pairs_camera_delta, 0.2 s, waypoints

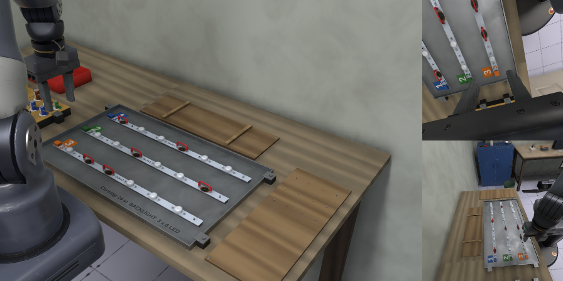R -354 -92 1039, -2 83 55, -61 43 -67, 50. Base. Camera 640, 1 -84 -55

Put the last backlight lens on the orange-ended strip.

done
